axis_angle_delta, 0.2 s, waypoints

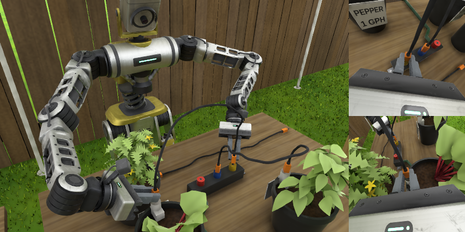R 581 -226 192, -4 85 -53, 100 5 0, 14. L 495 132 95, 59 -50 -63, -64 -76 0, 14. Base. Camera 982 -401 668, -74 44 -51, 52 86 -1

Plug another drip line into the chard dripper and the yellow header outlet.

right position: 0.1 -0.1 -0.2; rotation: -0.81 -0.59 -0.01 0.5; gripper: 0.0
left position: -0.1 0.1 -0.3; rotation: 0.53 0.85 0.08 0.7; gripper: 0.0
base: 0.0 0.0 0.0
